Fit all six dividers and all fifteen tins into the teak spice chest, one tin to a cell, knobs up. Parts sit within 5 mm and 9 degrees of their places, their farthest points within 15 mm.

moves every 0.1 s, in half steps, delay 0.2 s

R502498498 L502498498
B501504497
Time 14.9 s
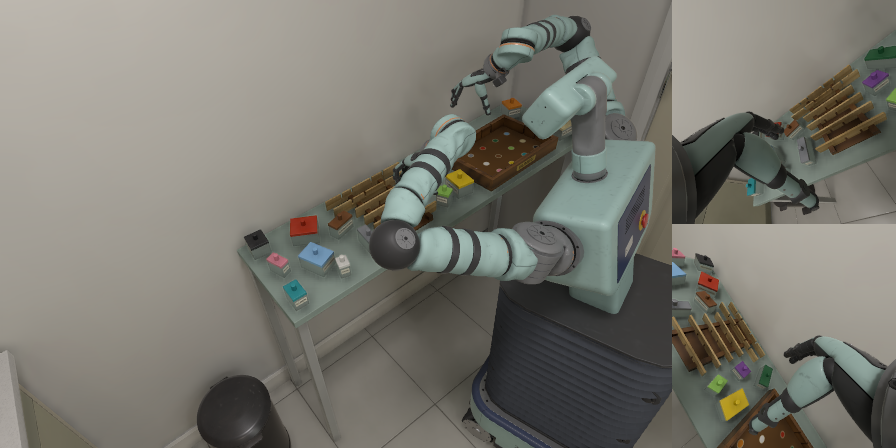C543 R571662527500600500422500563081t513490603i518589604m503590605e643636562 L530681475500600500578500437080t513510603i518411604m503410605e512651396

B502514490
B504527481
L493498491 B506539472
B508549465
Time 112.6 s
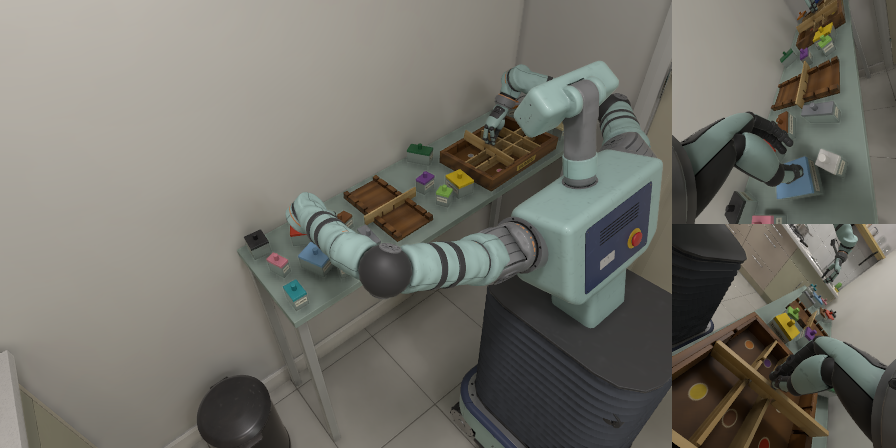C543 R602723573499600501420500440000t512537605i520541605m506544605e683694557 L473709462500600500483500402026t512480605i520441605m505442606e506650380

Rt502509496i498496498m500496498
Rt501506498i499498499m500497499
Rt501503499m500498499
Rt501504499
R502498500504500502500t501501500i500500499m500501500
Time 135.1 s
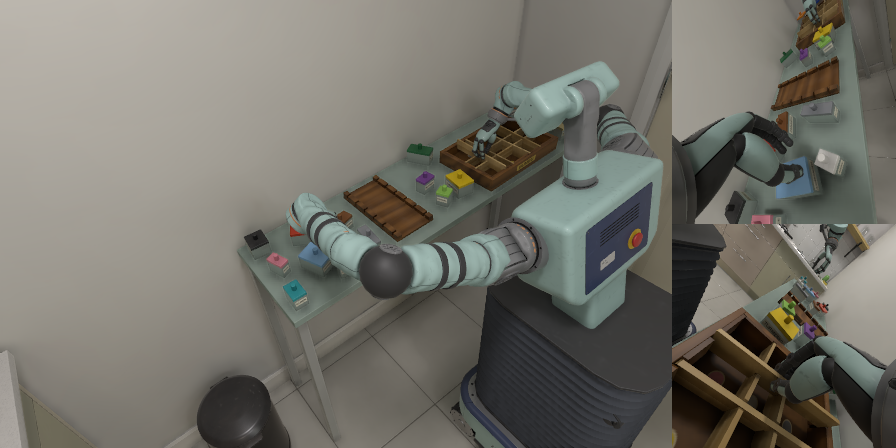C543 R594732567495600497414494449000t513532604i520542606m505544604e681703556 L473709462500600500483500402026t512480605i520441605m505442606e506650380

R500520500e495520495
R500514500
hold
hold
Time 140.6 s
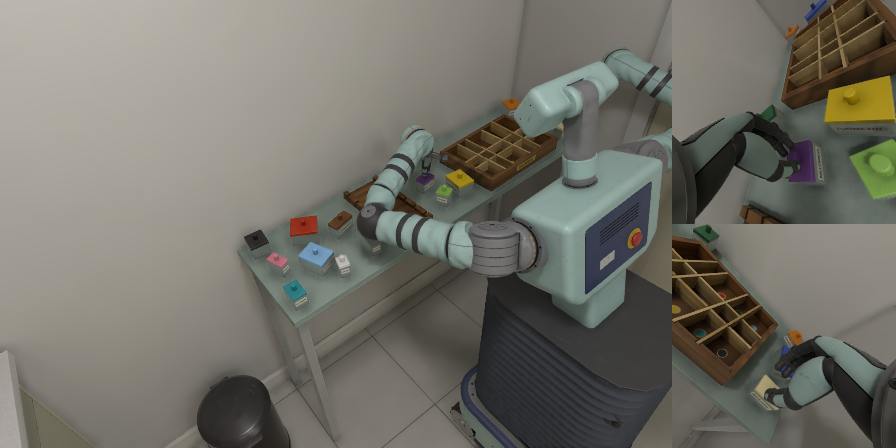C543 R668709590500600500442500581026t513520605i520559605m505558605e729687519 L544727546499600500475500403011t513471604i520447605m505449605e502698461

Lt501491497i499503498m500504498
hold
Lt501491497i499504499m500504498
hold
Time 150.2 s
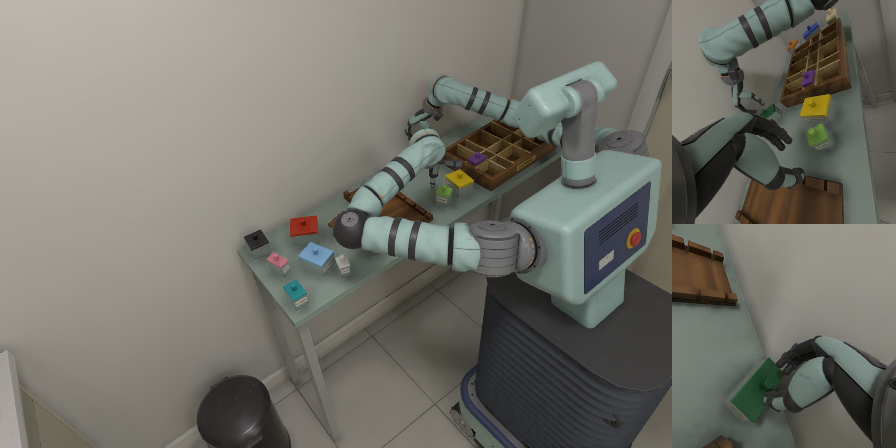C543 R545723587511599495410512542031t513518605i520562605m505562605e627696555 L546710514501600500482501402035t513484604i520437605m506436605e490681440

R504514499t500502500i500499500m500499500
R502512498t501507498i499496499m500497499
R502510496t500501500i500499500m500499500 L502496498
R502504496t500506498i499495499m500496499
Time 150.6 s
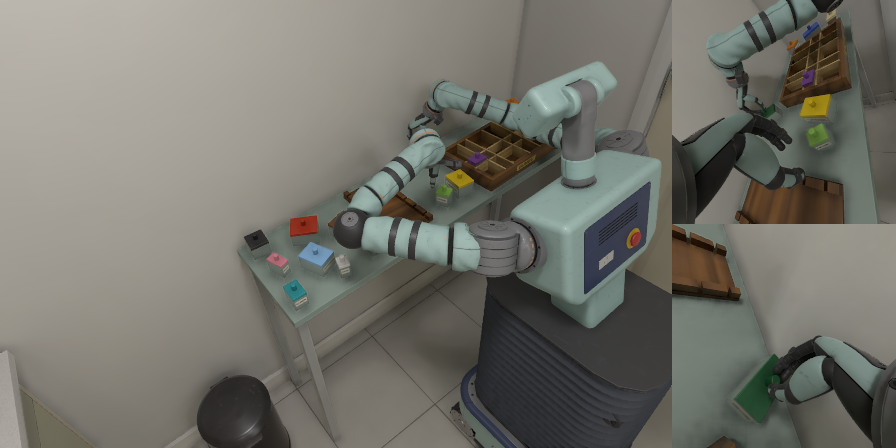C543 R545727587511599495410512541014t513527605i520554605m505554605e628698554 L546710515500600500482501402035t513484604i520437605m506436605e490682440

Rt501509497i499494498m500495498
Rt501508497i499495498
Rm500497499
hold
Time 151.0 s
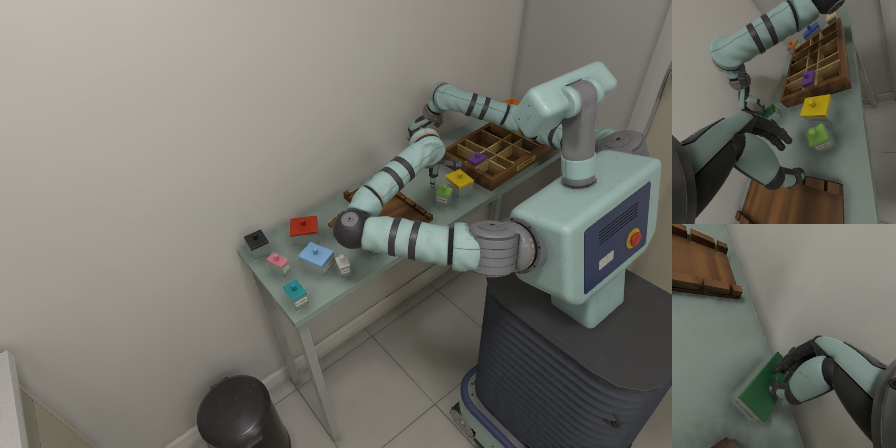C543 R545728587511599495410512541008t513530604i520551605m505550604e628699554 L546710515501600500482500402035t513484604i520437605m506436605e490681440

L501496496
R502496498502500502500 L486496484
R502494498 L467496472
R502492498 L449500457e487510432
R500488498 L434506447500502500500
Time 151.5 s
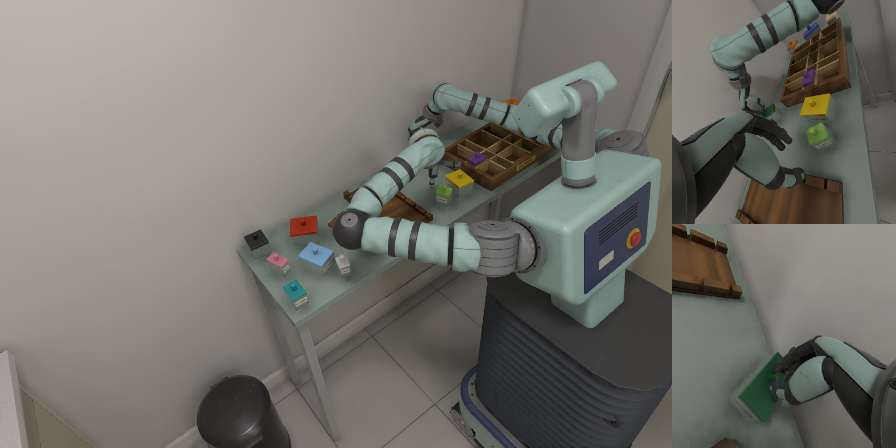C543 R545728587510599495409511541008t513530603i520551605m505550604e629699554 L543709513500600500482500402035t513484604i520437605m506436605e489681435

R501472496 L425510440
R504454497500502500500 L421510439498502502500
R518434500500504500500 L421510439498504502500
R535422507500506502500t501508498i499495499m500497499 L423510440
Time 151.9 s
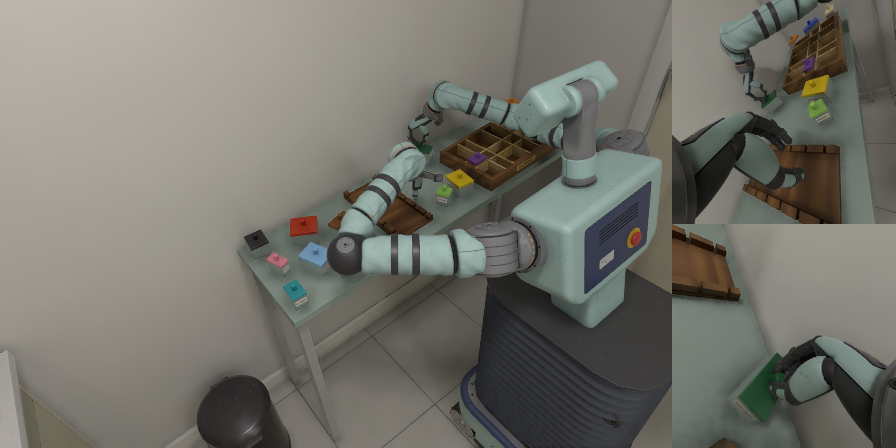C543 R545724587510599496409511541008t513530603i520551605m505550604e628696555 L528711501501600501481501402035t513484604i520437605m506436605e487681412

R565438510502510502500t501510497i499494498m500496498 L425510440500502502500
R591464516501516504500t501511496i499493498m500495498 L423510440500502502500
R602486519501518504500 L425510440
R606498522502518502500 L423510440498502502500
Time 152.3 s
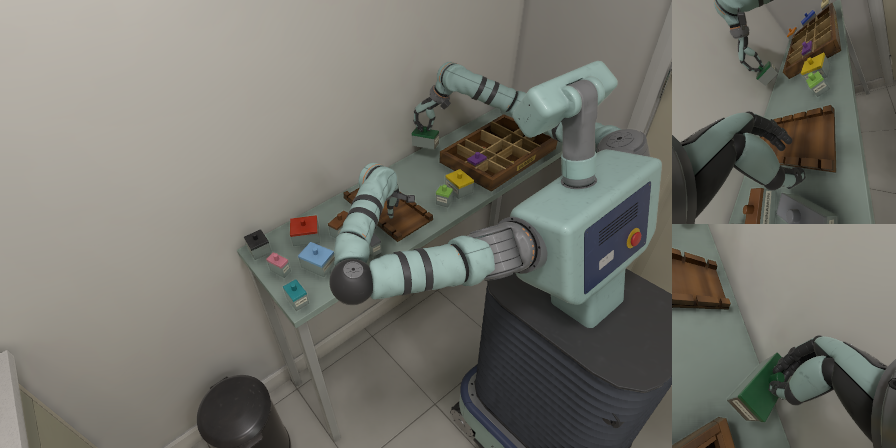C543 R555711589509600496412509547007t513531603i520551605m505550604e640693559 L510714487500600501479501402035t513484604i520437605m506436605e493672390

R606502522500520502500t501510497 L421512439498504502500
R606500522499520504500e591514500 L423512440
R606502520502520502500 L425512440500504502500
R604502519502520502500 L432512445
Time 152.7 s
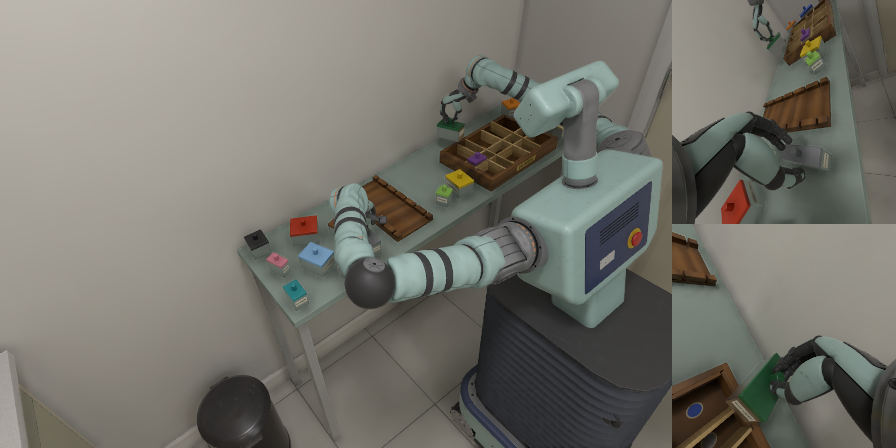C543 R577710594505600496420506560007t513531603i520551605m505550604e662695561 L492718474500600500477500403035t513484604i520437605m506436605e502657382

R604500521502518502500 L451510457
R602502521502518502500 L470508470
R591502516502516502500 L486504484
R575504514502514500500
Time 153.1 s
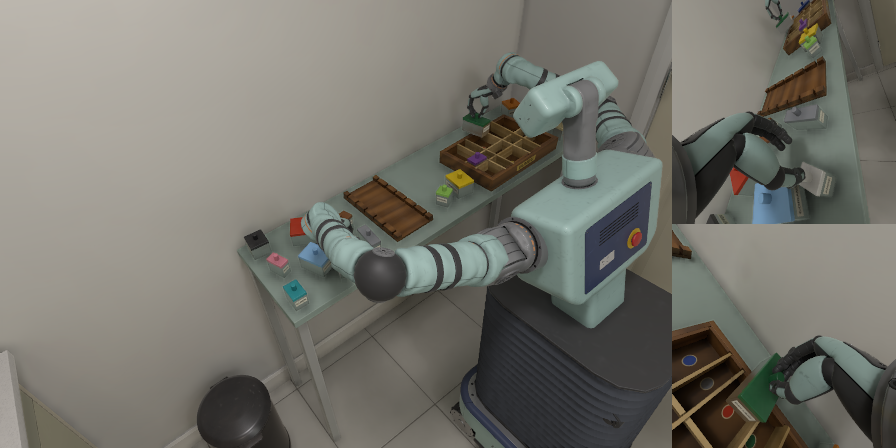C543 R600711599502600498429503571007t513531604i520551605m505550604e683694557 L479720464500600501476500403035t513484604i520437605m506436605e504653381

R547510508502510500500
R522512503
L502498498500502500500
R502500500t501508497m500496498
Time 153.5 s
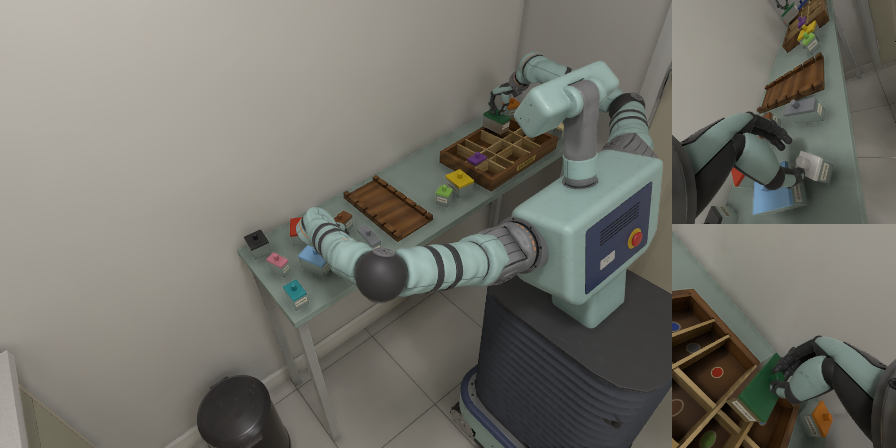C543 R614713601500600499436501577007t513531604i520551605m505550604e692694553 L478721463500600500476500403035t513484604i520437605m506436605e504654381

Rt501506498i499495499m500497499
hold
hold
R502498498499498496500
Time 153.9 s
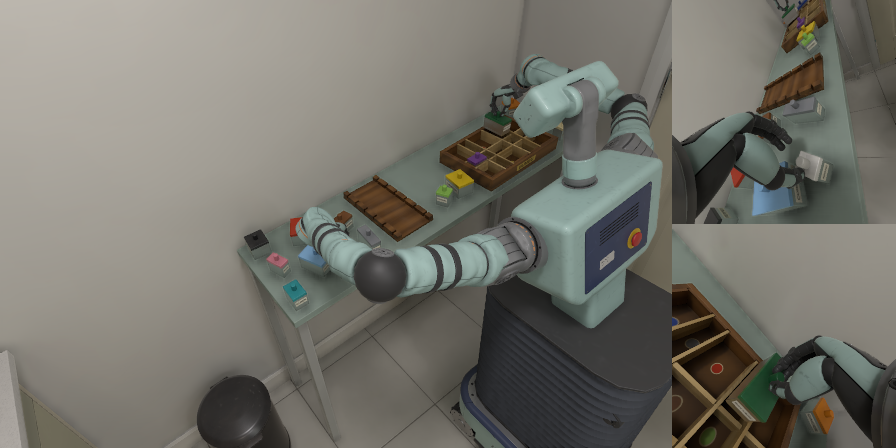C543 R614714602500600499436501577007t513531604i520551605m506550605e692694553 L478721463500600500475500403035t513484604i520437605m506436605e504654381

R500502498499496494500
R500506498501498496500
R502510498
R502510498
